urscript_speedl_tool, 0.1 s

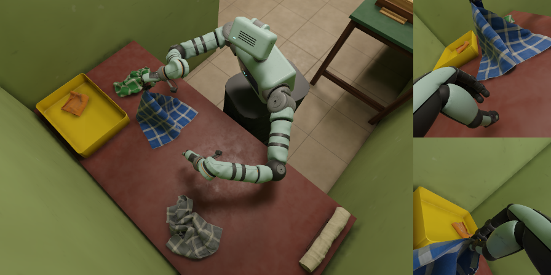R -275 935 662, -46 89 -2, -89 -46 -4, 0, tips 15 31 104, 18 40 105, 4 35 103. L -51 1058 369, 1 97 25, 87 11 -48, 25, tips 13 -20 105, 18 -57 106, 3 -57 105. Base. Camera 1178, 1 91 40, 100 -1 0

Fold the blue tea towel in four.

speedl(in_tool([-0.005, 0.000, 0.012, 0.16, 0.11, -0.16]), a=5) # right
rq_move(255) # right
set_thumb([0.000, 0.000, 0.000]) # right
set_index([0.000, 0.000, 0.000]) # right
set_middle([0.000, 0.000, 0.000]) # right
speedl(in_tool([0.010, -0.175, 0.055, -0.04, -0.24, -0.45]), a=5) # left
rq_move(197) # left
set_thumb([0.000, 0.000, 0.000]) # left
set_index([0.000, 0.022, 0.001]) # left
set_middle([0.000, 0.009, 0.000]) # left
set_base([0.000, 0.000, 0.00])
